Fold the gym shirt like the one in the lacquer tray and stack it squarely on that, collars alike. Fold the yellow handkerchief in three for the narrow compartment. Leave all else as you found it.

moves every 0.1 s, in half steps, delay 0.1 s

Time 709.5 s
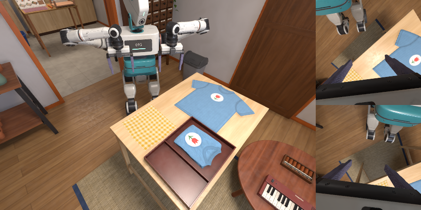C546 R437645464500600500599500517128e363590472 L518641465500600500599500517128e572586515

hold
B505500500
B517500500
B533500500
B546500500
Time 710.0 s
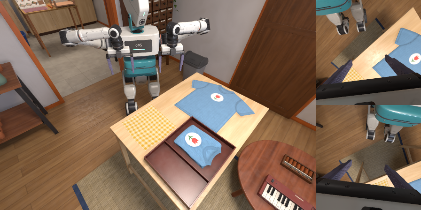C546 R438645457500600500599500517128e364590465 L519640459500600499599500517128e573586508

B552500499
B552500499
B547500500
B536500500
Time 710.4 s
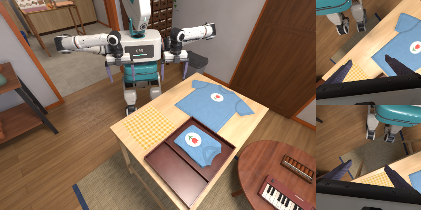C546 R442645435500600500599500517128e368590443 L522641436500600500599500517128e577586486

B520500500
B506500502
B502500511
B506500525
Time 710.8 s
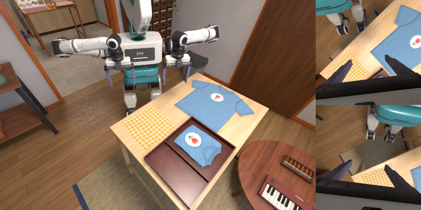C546 R444645429500600500598500518128e370590436 L524641431500600500598500518128e578586482

B512500539
L503502500 B516501550
R503500500 B520501560
B522501567
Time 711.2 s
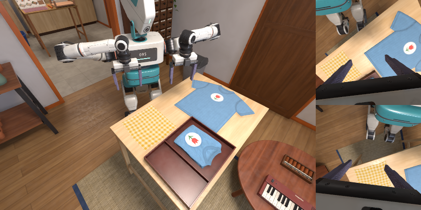C546 R459645421500600500595500532128e385590417 L539641436500600500595500533128e585586494

B523501571
B524502573
L501500502 B523502572
B522501568
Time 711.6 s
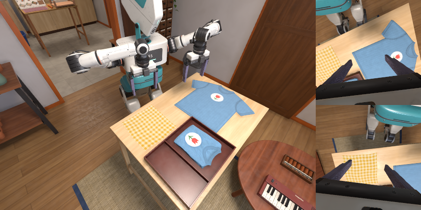C546 R485645414500600500585500552128e413590393 L559641445500600500585500553128e591586512

B520501561
B517501552
B513501541
L497498499 B509500529
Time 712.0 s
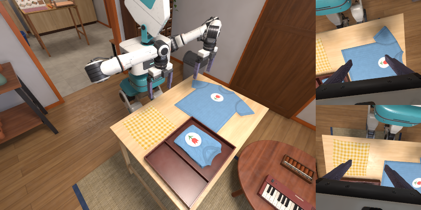C546 R504645412500600500575500566128e437590380 L572641455500600500575500566128e593587526

B504500516
R497500499
L500500500
hold
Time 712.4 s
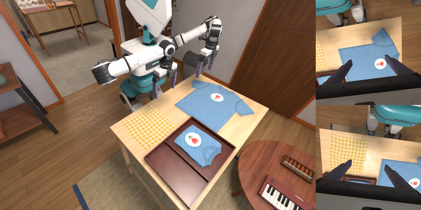C546 R507645412500600500573500568128e441590378 L574641457500600500573500568128e592586529

hold
L500500500
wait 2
R519506503500514500460 L523508514500486500460
R536514505500528500460 L544516530500470500460
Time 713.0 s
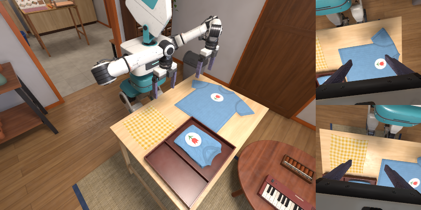C546 R507645412500600500574500567128e442590378 L574641457500600500573500569128e593587530

R543518506500534500460 L551520536500466500460
R541518505500534500500 L548520535500466500500
R538518504500532500460 L545520532500466500460
R539520506499532498460 L547522531502466499460e503514533
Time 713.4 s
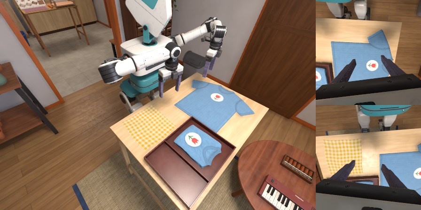C546 R516649413499600500589500546088e451589380 L585645465500600500552500585088e595592539

R537522507499534498460 L542522529502466499460e500512532
R532522504500534500460 L539522527500466500460
R532522504500532500480e526496511 L538526524500466500472
R532522504499532498500e523494510 L535526523500466500500
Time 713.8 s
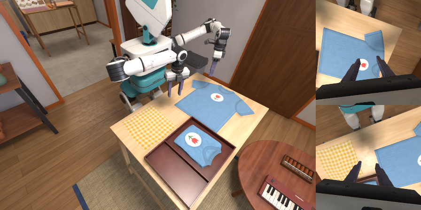C546 R524654414499600500598501522045e458588382 L594650471500600500528500596048e595596546

R529522503499534498500 L530526522500466500500
R527524504500534500500 L527528519500466500500
R526526505500532500500 L526530517502466499500
R525528503501532497500 L524530516502466499500
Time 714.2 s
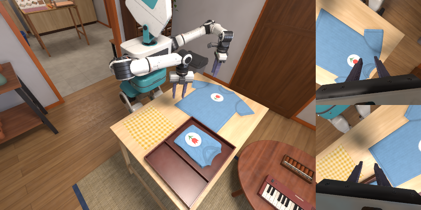C546 R530658415499600500600501499045e462588384 L600656475499600500505500600045e595599549

R523530504499534498500 L521532515499466498500
R525532503500534500500 L521536515499466498500
R526532505500534500500 L524538516500466500500
R523534504500534500500 L523538514500466500500
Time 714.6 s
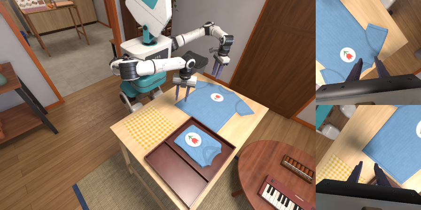C546 R536666416499600500595500470045e469591386 L606664479500600500475500597045e596604553

R520534503499532498500e519504510 L519538514500468500500e498510512
R519534503499532498500e519502510 L515538511500468500500
R516534502500534500500 L514538509500466500500
R514534503502534499500 L512540508500466500500
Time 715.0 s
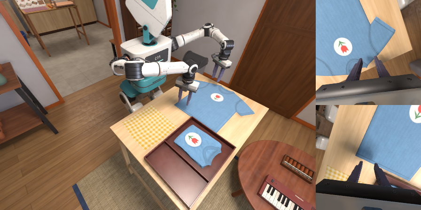C546 R541673417500600500585500447045e474592388 L610673482499600500451500587045e595606555

R510534503499534498500 L509538505499466498500
R505532502499530498500 L503534503500470500500
R503532501500518500500 L503532501500482500500
R502530499 L501530502
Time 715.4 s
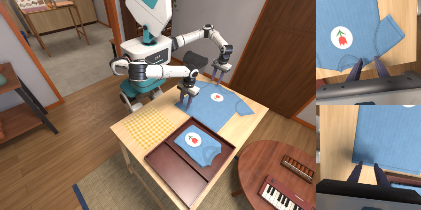C546 R542681417500600500570500428045e476595388 L612681483499600500432500573045e596609556

R500518500 L500518500
L500506500500500500500
hold
hold
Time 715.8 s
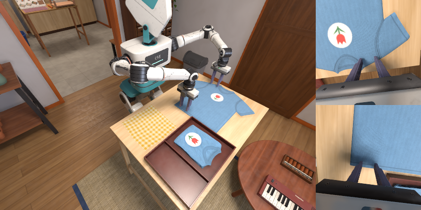C546 R543684417500600500569500428045e477596388 L612684483500600500431500572045e596609556

R499506498 L501504497
R499516498 L503512497
R499518498 L503512497499500498500
R500510500 L501502497
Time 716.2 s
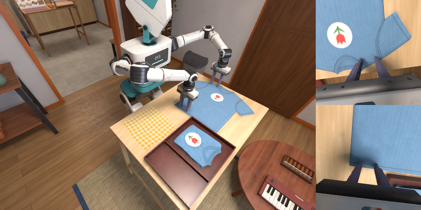C546 R542687417500600500569500428045e477597388 L612686482500600500431500573045e596610555

L500498500
L500502500
R500502500 L500504500
R500504500 L500504500
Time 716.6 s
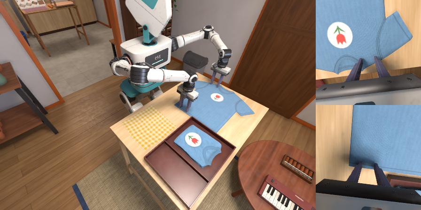C546 R542687417500600500569500428045e477597388 L612686482500600500431500573045e596610555

L500504500
R500502500
R500504500 L500504500
L500504500
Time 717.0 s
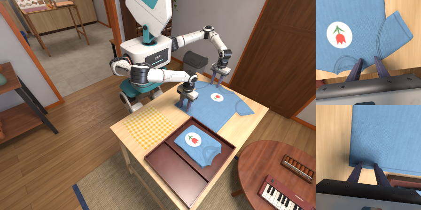C546 R542688417500600500569500428045e477597388 L612687482500600500431500573045e596610555

R500504500 L500504500
R500506500 L500506500
hold
L500504500
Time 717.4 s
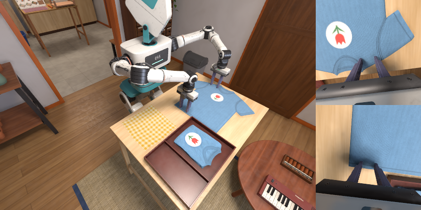C546 R542688417500600500569500428045e477598388 L612688482501600500431501573045e596610555

hold
hold
hold
R500506500500500500493 L500504500500500500492
L500506500
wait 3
L501504502
R500504500500500500495 L501504502501500502496
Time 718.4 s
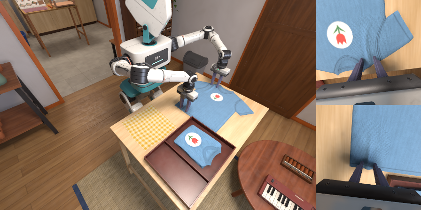C546 R542688417500600500569500428038e477598388 L612688482501600500431501573038e596610555

L500506500
R500506500
hold
R500506500500500500495 L500506500500500500494
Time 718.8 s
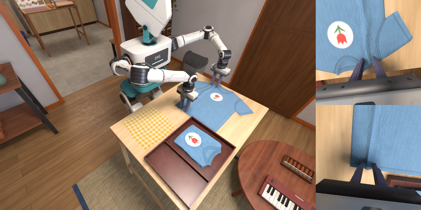C546 R542688417500600500569500428033e477597388 L612688482500600500431500573034e596610555

hold
hold
L501504502
R500506500500502500495 L501504502502500499495
L500506500
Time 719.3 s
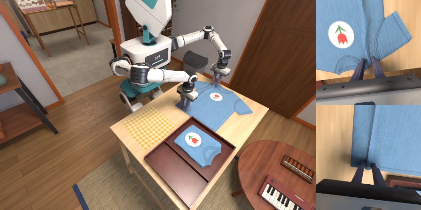C546 R542688417500600500569499427024e477597388 L612688482500600500431500573023e596610555

hold
hold
R500506500500500500494 L500506500500500500495
hold
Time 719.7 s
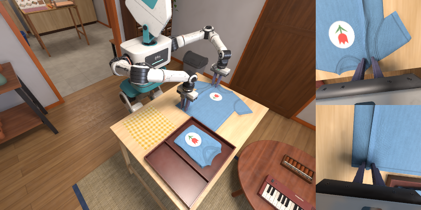C546 R542688417500600499569499427018e477597388 L612688482501600500431500573019e597610555

hold
hold
R502508499501500502495 L501506502501500502495
hold
R500506500
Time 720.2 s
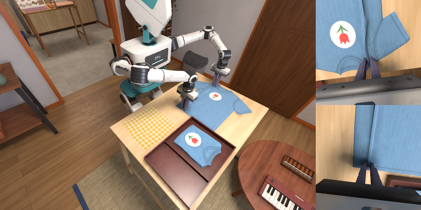C546 R543688417500600500569500427014e477598388 L612688482500600500431500573014e597610555

L501506502500500500500
R499506498500500500496 L501506502500500500495
hold
R500508500
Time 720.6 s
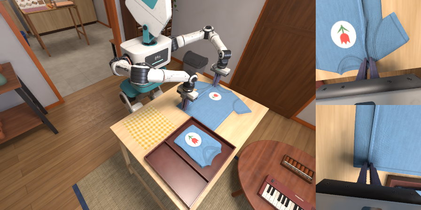C546 R542688417500600500569500427010e477598388 L612688482500600500431501573008e596610555

hold
R499506498500500500497 L502508499500500500497
R499508498500500500497
L501506502500500500503
hold
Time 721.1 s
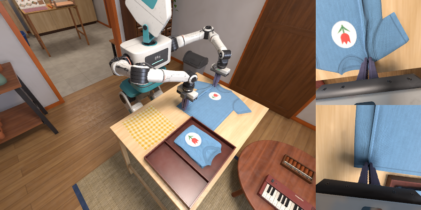C546 R542688417500600500569500427005e477598388 L612688482501600499431501573005e596610555

L501508502503500501495
hold
L500506500
R501508497500500500500 L500506500500500500500
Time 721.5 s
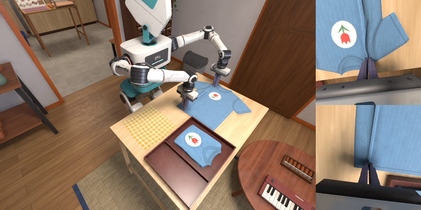C546 R542688417500600500569500427005e477598388 L612688482500600500431500573004e597610555

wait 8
R499506498
hold
R501508497
hold
hold
hold
hold
R499506498
hold
hold
hold
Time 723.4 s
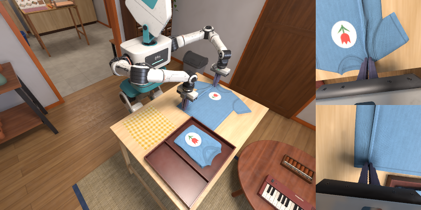C546 R542688417500600500569500427005e477598388 L612688482500600500431501573004e597610555

hold
R501508497
hold
hold
hold
R499506498
L501508502
hold
R501508497 L501506502
hold
hold
hold
R499506498
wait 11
L500508500
hold
L501506502
R501508497
